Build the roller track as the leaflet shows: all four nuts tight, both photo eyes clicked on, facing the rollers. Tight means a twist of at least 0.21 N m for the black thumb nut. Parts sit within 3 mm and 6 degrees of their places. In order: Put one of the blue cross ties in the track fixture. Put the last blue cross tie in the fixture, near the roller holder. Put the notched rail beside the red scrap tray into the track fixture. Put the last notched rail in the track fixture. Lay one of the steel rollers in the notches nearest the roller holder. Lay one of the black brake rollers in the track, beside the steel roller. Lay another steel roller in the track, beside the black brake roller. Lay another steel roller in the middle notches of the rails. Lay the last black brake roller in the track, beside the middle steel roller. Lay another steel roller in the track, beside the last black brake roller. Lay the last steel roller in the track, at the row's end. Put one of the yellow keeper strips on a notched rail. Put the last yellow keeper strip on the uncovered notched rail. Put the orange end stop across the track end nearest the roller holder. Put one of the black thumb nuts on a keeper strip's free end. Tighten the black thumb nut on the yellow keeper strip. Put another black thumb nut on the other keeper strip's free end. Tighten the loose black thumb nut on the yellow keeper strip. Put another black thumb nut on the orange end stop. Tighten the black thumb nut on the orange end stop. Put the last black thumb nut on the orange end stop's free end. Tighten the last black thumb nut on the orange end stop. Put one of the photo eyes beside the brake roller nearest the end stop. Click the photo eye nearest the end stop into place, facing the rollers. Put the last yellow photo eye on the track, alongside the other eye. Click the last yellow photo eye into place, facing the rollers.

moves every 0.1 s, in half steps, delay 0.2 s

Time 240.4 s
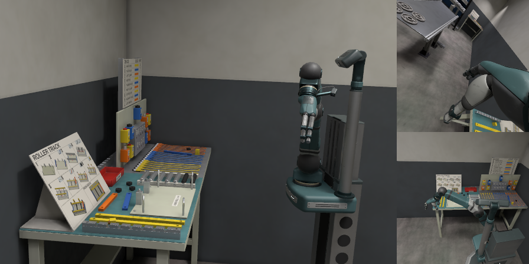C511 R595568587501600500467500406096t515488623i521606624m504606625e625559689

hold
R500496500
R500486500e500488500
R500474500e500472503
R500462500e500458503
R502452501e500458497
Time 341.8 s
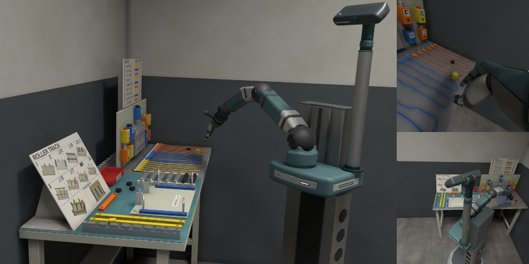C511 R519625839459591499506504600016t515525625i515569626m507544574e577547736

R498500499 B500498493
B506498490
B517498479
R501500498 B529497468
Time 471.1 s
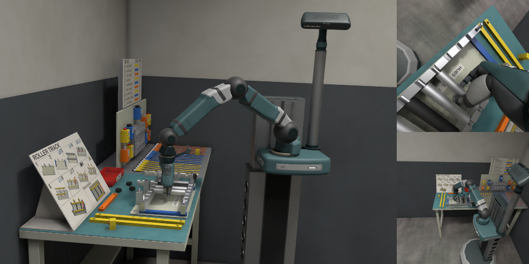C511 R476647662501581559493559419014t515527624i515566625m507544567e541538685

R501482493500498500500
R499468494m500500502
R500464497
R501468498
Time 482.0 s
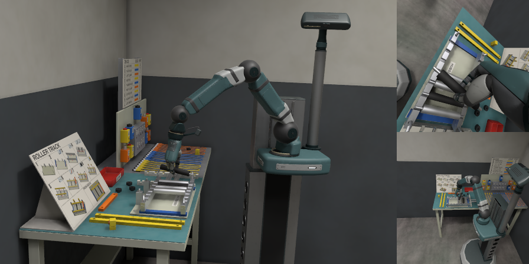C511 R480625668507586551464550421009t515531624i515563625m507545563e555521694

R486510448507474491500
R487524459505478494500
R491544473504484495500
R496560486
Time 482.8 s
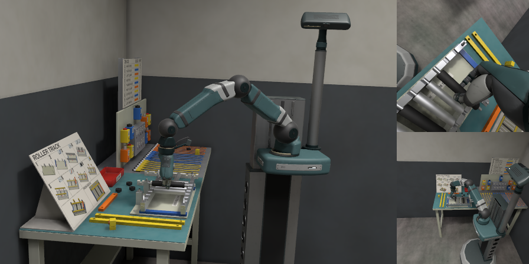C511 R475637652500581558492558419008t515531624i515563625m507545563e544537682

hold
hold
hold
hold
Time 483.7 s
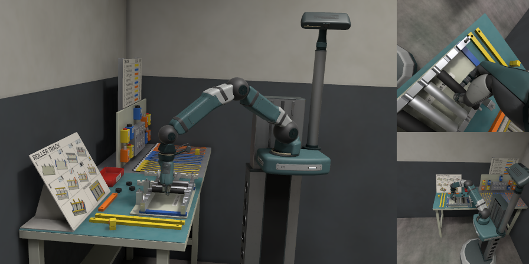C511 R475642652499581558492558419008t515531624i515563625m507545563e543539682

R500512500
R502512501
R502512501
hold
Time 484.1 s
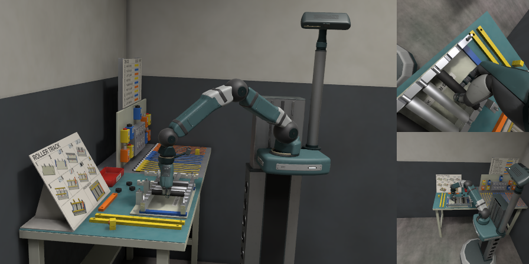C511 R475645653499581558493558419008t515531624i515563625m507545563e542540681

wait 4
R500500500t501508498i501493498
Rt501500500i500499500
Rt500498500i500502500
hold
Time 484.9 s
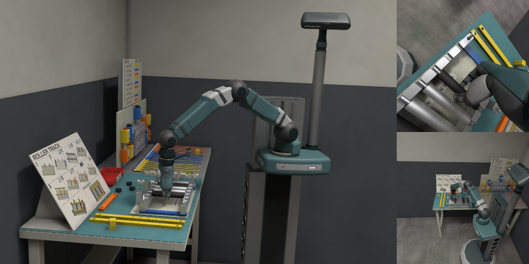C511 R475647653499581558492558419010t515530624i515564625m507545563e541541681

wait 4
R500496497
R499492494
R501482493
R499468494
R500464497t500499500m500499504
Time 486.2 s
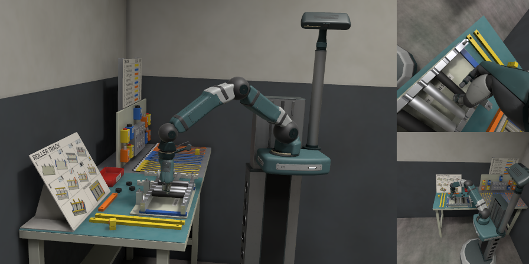C511 R475639651499582558492558419012t515528624i515565625m507544568e543538681

Rm500500502
Rm500500502
Rm500500502
Rm500500502
Rm500500502
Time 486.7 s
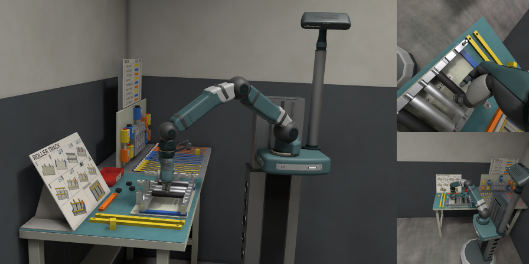C511 R475639651499582558493558419013t515528624i515567625m506544572e543538681

hold
R500490500
R500470500m500500501
R499448504
R500434513499506502500
R499442527496514505500
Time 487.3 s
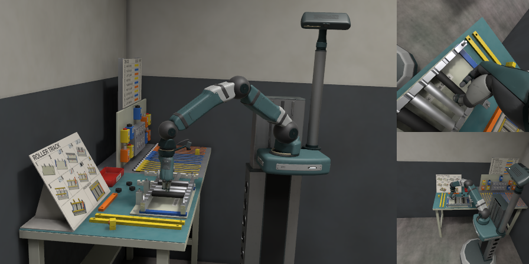C511 R475636651499582558493558419013t515528624i515567625m506544574e544537682

R497466546494524508500
R494486559493532509500
R494496565493536509500
R496498566491536511500
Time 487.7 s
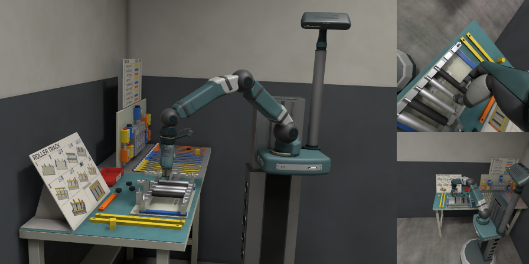C511 R475626656502583556483555419013t515528624i515567625m506544574e548530687

R496500566491536511500
R495498567491536511500
R495498567491536511500
R495498567491534511500
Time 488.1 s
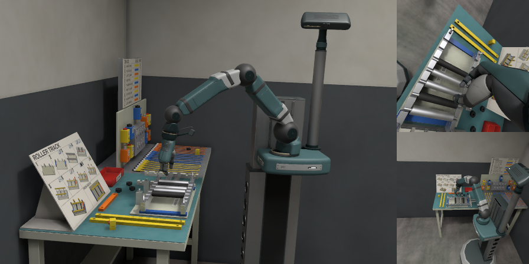C511 R474625669509586550459549423013t515528624i515567625m506544574e551524694

R496500569490536512500
R495498567490536512500
R496498569490536512500
R496498569490534512500
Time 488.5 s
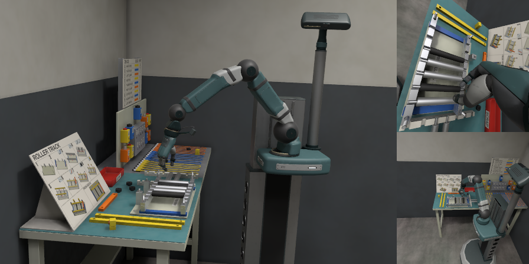C511 R473625682513590541437540434013t515528624i515567625m506544574e555520701

R496498569490534512500
R496500569490534512500
R496500569490536512500
R498500570490536512500
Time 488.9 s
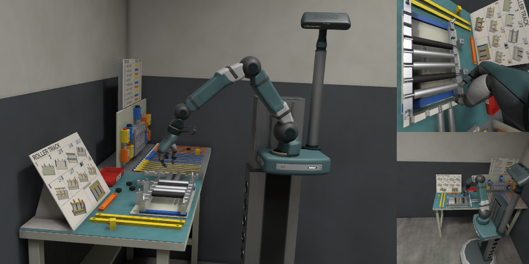C511 R473625696515594531419529450013t515528624i515567625m506544574e558516707

R498498570490534512500
R498498570490534512500
R497498572490534515500
R499500571490534515500
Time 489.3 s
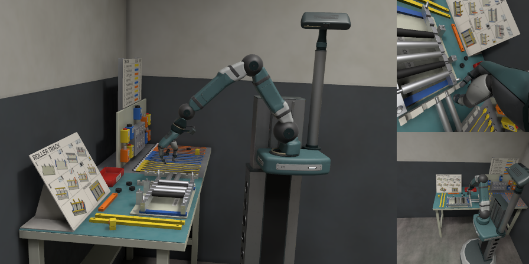C511 R472625709513597521406519470013t515528624i515567625m506544574e561514712

R499500571490534515500
R499504566490532512500
R500514561490528512500
R500538548494522511500
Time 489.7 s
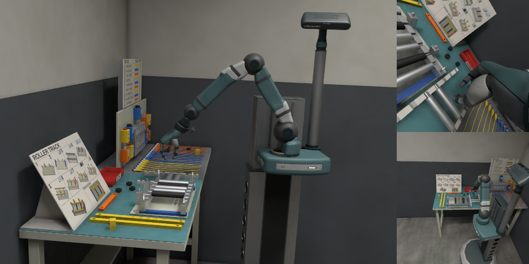C511 R471625722506599511401507493013t515528624i515567625m506544574e563513717

R501566531497512507500
R500578516499506502500
R501566506
R500540503
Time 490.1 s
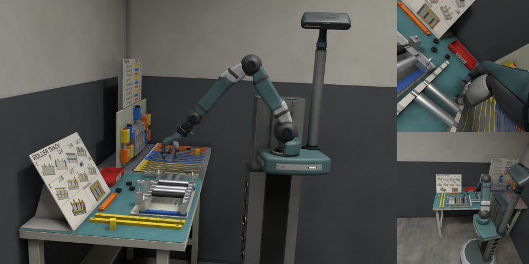C511 R471632731501600505400500509013t515528624i515567625m506544574e559516721

R502518501
R500504500
hold
hold
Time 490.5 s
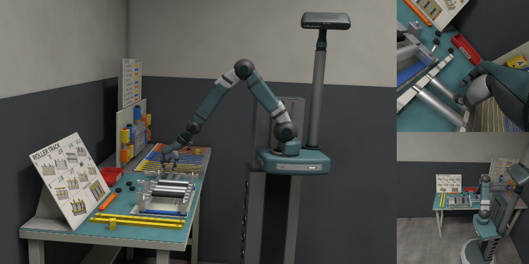C511 R471642732501600505400501509013t515528624i515567625m506544574e553520722

hold
R500528497
R500554497
R500558497
R498538499
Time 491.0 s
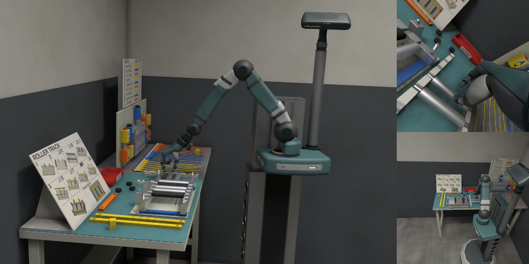C511 R471645731501600504400501509013t515528624i515567625m506544574e552521722

R500522500500500503500
R500512500
R500506500
hold
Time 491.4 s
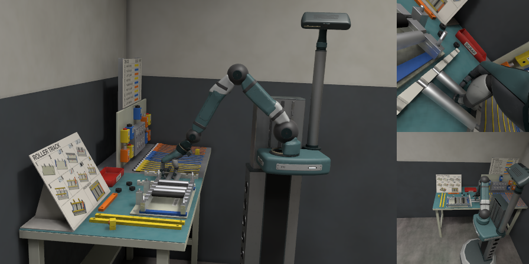C511 R471653731500600505400500509013t515528624i515567625m506544574e547526723

hold
Rt500499500i500496500
hold
Ri500496500
Ri500499500
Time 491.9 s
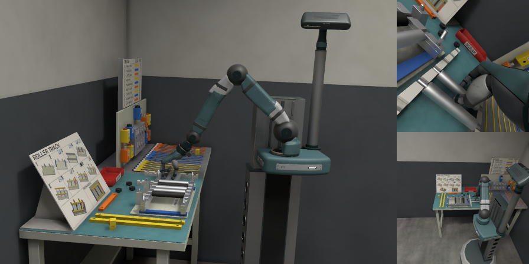C511 R471653731500600505400500509012t515528624i515566625m506544574e546526723

Rt501506499i501494498m500500499
Rt501512497i502489496m500500497
Rt501515496i502485495
Rm500500497
Rm500500497
Rm500500497
Rm500500497
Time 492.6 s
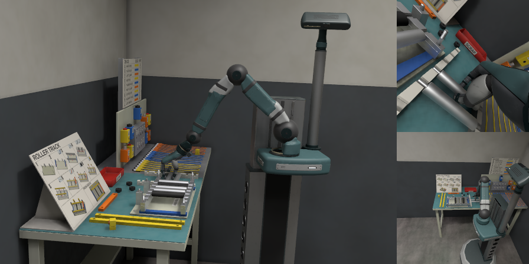C511 R471653731500600505400500509008t515530624i515562625m506544571e546526723

Rm500500497
hold
Rm500500497
hold
Rm500500497
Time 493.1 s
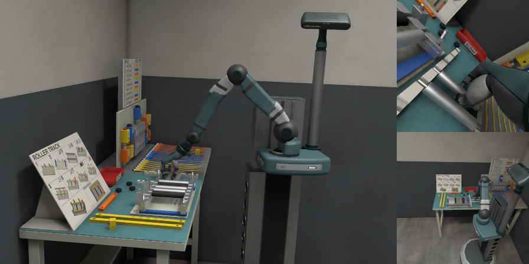C511 R471653731500600505400500509009t515530624i515562625m506544567e546526723

R500498500
R500492500
R500478500
R503458500
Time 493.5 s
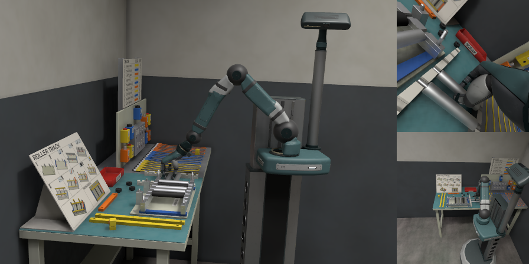C511 R471653731500600505400500509009t515530624i515562625m507544563e546526723

R500434500
R500408500
R501402493501496498500
R501408483502492494500
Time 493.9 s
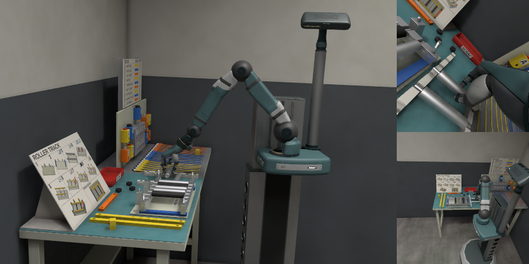C511 R471643731500600505400499509009t515530624i515562625m507544563e551522722

R499432469503486493500
R499456453506478489500
R500478439508472486500
R501492429510468485500
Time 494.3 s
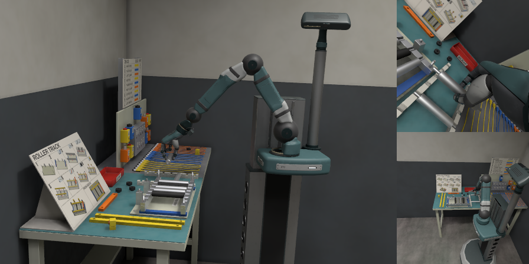C511 R471627727503600507400503502009t515530624i515562625m507544563e562514719

R500498423510466485500
R500500420511464486500
R501500419510464488500
R503500420510464488500
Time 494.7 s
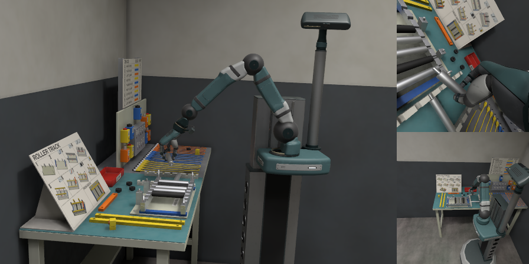C511 R471625714511598516403514480009t515530624i515562625m507544563e562514715

R503500420510464485500
R502500417510464485500
R502500417510464488500
R504500418510464488500
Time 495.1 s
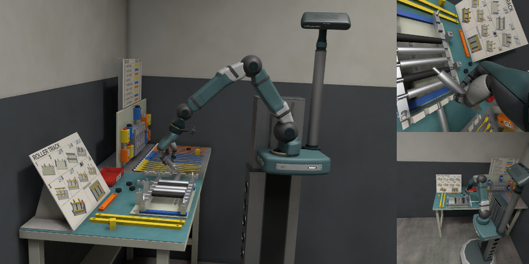C511 R472625698515595526413525457009t515530624i515562625m507544563e559515709

R504500421510462488500
R504500421510462488500
R504500421510464488500
R504500421509464489500
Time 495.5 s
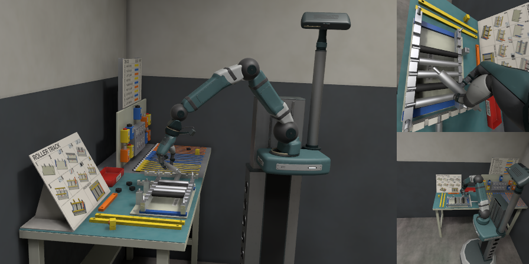C511 R472625683515592537430536438009t515530624i515562625m507544563e556519703

R504502421509464489500
R506500423510464488500
R506500423510464488500
R506500423509464489500
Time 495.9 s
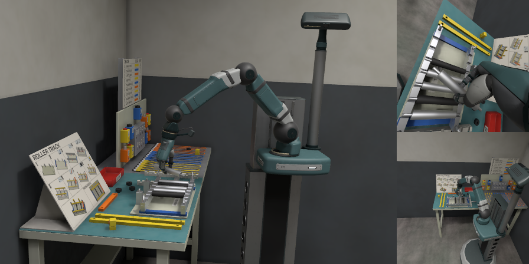C511 R473625668511588546451546426009t515530624i515562625m507544563e552523695

R506502423509466489500
R506502425509466489500
R505510433509468489500
R504522444506474492500
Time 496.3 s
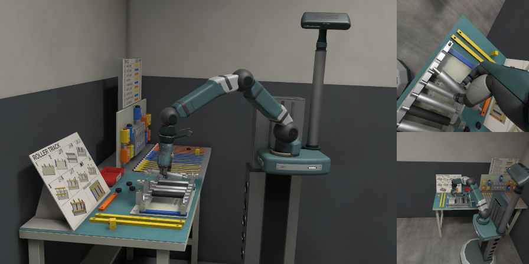C511 R474625653506584554475554419009t515530624i515562625m507544563e548530686

R502542463504482495500
R502560481502490497500
R501564493
R501552498
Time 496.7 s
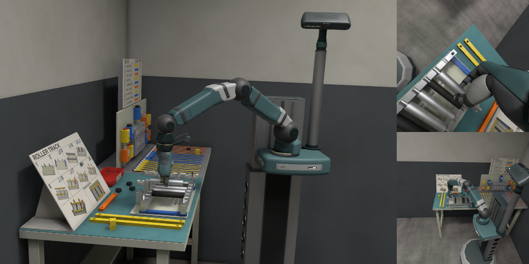C511 R474631643501581558492558419009t515530624i515562625m507544563e544539679

R500530500
hold
R500502500
hold
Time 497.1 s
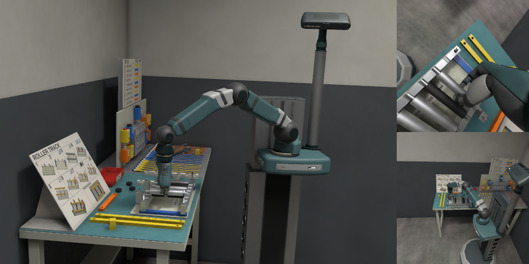C511 R474641642501581558493558419009t515530624i515562625m507544563e542544677

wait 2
R502504501
R503510500
R503514500499500502500
R500514500
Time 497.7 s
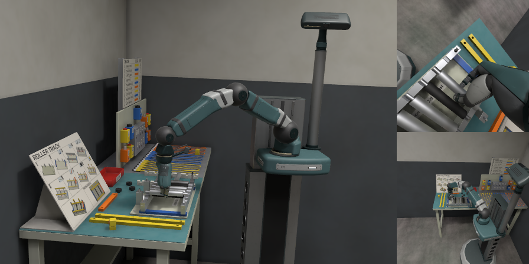C511 R475642642501581558492558419009t515530624i515562625m507544563e542544677

R500514500
R500514500
R500512500
R500510500
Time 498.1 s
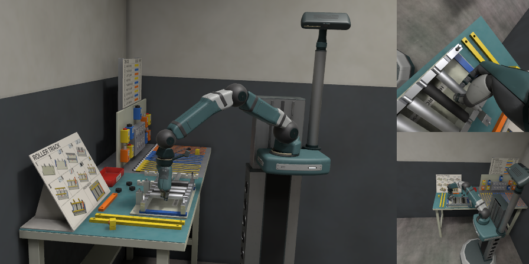C511 R475645642500582558492558419009t515530624i515562625m507544563e541545676

R500506500
hold
hold
hold
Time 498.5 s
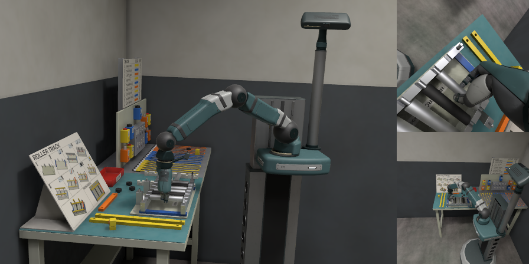C511 R475647642500582558492558419010t515529624i515563625m507544563e541546676

hold
Rt501507498i501493498
Rt500501500i500499500
Rt500499500i500501500
Rt500499500i500501500
R500498497
R499494494500498500500
R501482493
R499468494
R500462497m500500501
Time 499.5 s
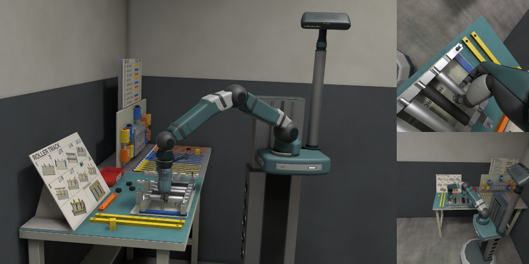C511 R475646642500582558493558419012t515528624i515564625m507544563e541546676

R500468500i500501500m500500504
R502482501
R500492500t500499500i500502500m500500508
hold
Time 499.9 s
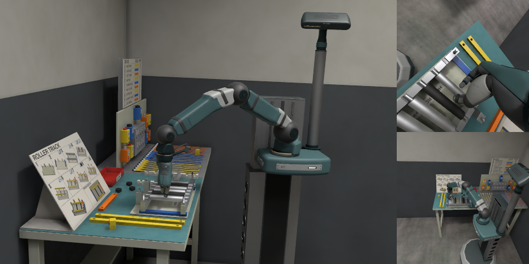C511 R475639641500582558493558419012t515528624i515565625m507544565e542543676

Rm500500505
hold
Rm500500502
hold
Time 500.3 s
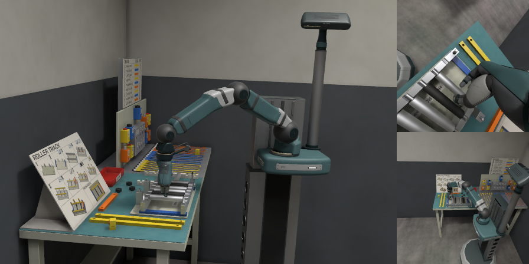C511 R474639641500582558493558419013t515527624i515566625m507543573e542543676

hold
R500480500
R502458501
R502438510499504502500
R502434522498510503500
R502452542495520506500
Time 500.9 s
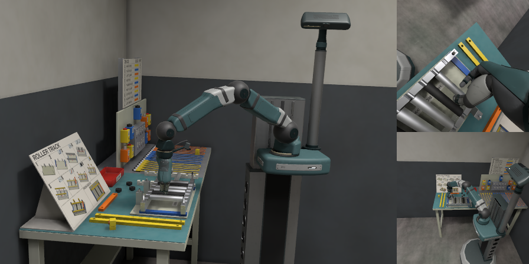C511 R474635641500582558493558419013t515527624i515566625m507543574e543541677

R502478558494528508500
R502496571493532509500
R504498572491534511500
R505498573491534511500
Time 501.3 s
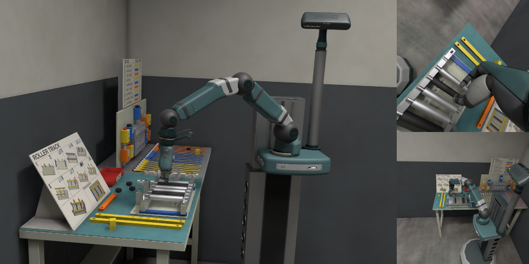C511 R475626649503583555480554419013t515527624i515566625m507543574e548532683

R504498575491534511500
R502498574491534511500
R504498575491534511500
R504498575491534511500
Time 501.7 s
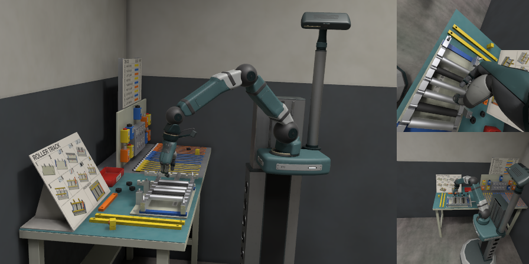C511 R476625663509587548457547423013t515527624i515566625m507543574e552524692

R504498575491536511500
R504498575491536511500
R506498576491536511500
R504498578490536512500
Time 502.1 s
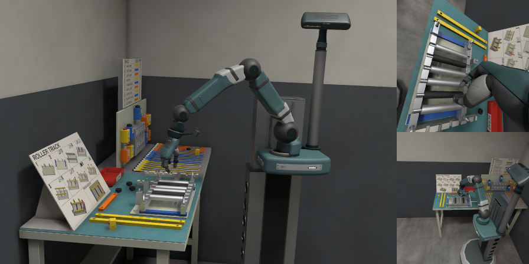C511 R477625678513591539436538434013t515527624i515566625m507543574e557518700

R503498577490536512500
R504500578490534512500
R506500576490534512500
R507500577490536512500
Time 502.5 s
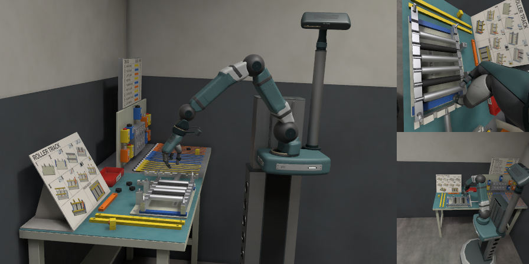C511 R478625692514595529418528450013t515527624i515566625m507543574e562514706

R507500577490536512500
R506498579490536512500
R506498579492534514500
R507500577492534514500
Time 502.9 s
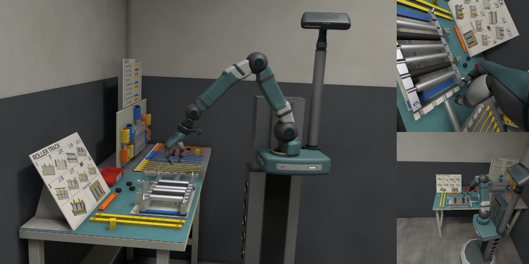C511 R479625707512598519406517471013t515527624i515566625m507543574e566511712

R507502577492534514500
R507510572492532514500
R507522565493528512500
R506552543495518509500
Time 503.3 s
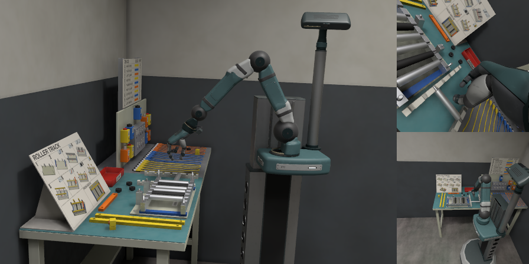C511 R480625721506599510400506494013t515527624i515566625m507543574e569510717

R503574525498510503500
R501574511499504502500
R501556506
R502530501
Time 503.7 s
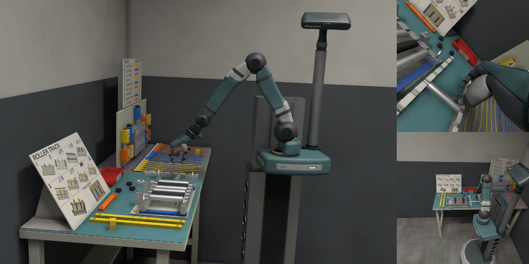C511 R481634730501600505400500509013t515527624i515566625m507543574e564513720

hold
hold
hold
hold
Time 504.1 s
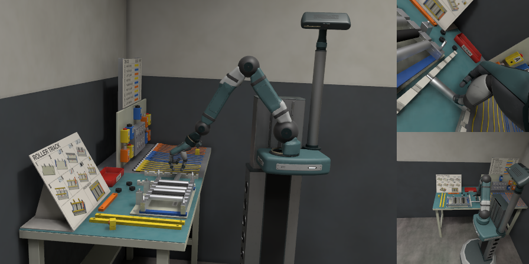C511 R481642731500600505400500509013t515527624i515566625m507543574e558516721

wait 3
R500504500
R500528500
R498552499
R498554499
R500540500
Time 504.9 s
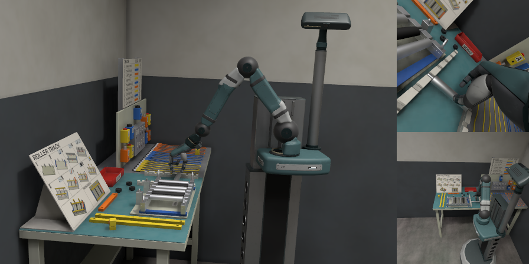C511 R481645731500600505400500509013t515527624i515566625m507543574e557517722

R503524500
R500514500
hold
hold
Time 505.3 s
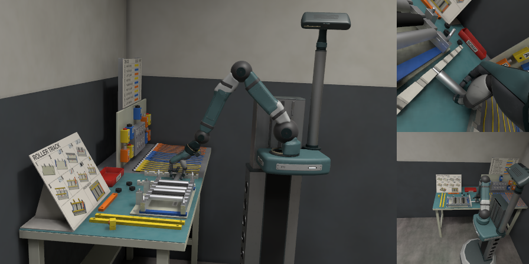C511 R481653730500600505400500509013t515527624i515566625m507543574e551522723

hold
Rt500504500i500496500
hold
Ri500496500
Rt500501500i500499500
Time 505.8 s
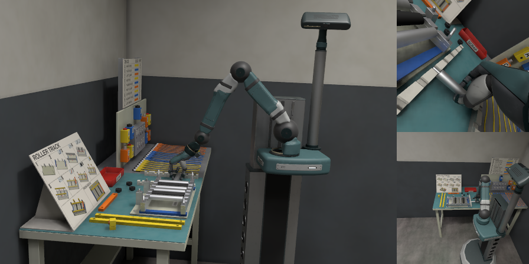C511 R480653730500600505400500509011t515528624i515565625m507543574e550523723

Rt501507498i501493498m500500498
Rt501513496i502487496m500500497
Rt501515495i502486495m500500497
Ri502485495m500500497
Rm500500497
